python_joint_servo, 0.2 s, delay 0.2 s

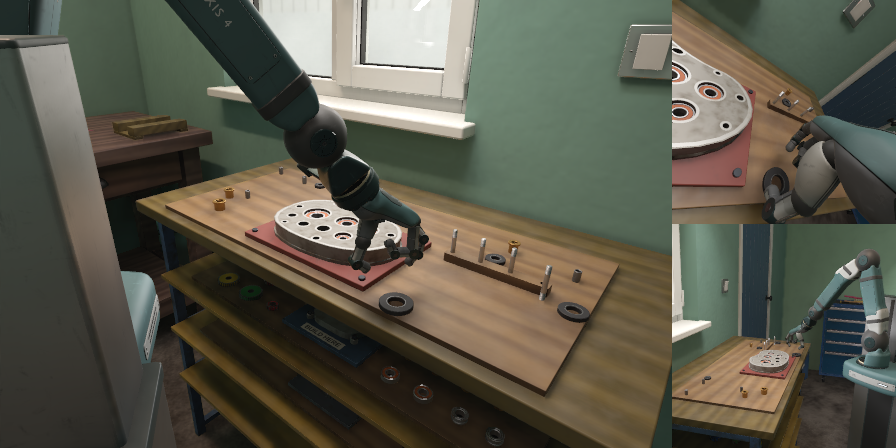R joints 86 7 136 1 1, 106 -434 61, 1 0 -100, 6 -100 0, 36, tips 15 12 113, 15 82 114, 6 44 74. Torso joints 552. Base. Camera -421 -224 385, 88 -22 -41, -24 -97 1
arm.servo_j([1.501, 0.119, 2.367, 0.013, 0.011])
arm.gripper.move(0.036)
arm.move_thumb(0.015, 0.012, 0.113)
arm.move_index(0.015, 0.082, 0.114)
arm.move_middle(0.006, 0.044, 0.074)
torso.move(0.552)
base.move(0.000, 0.000, 0.000)

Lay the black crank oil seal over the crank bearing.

arm.servo_j([1.574, 0.196, 2.374, -0.077, -0.002])
arm.gripper.move(0.037)
arm.move_thumb(0.016, 0.011, 0.113)
arm.move_index(0.015, 0.083, 0.113)
arm.move_middle(0.007, 0.044, 0.074)
